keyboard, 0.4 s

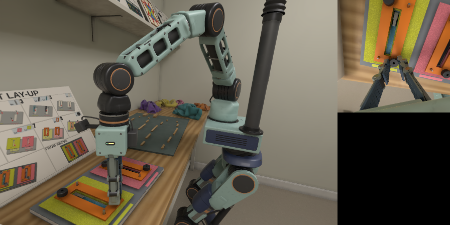R -115 304 364, 0 100 -1, -12 1 99, 23. Base. Camera 359, 2 24 97, 100 -6 0

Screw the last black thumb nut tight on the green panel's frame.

> w1 e46 x6
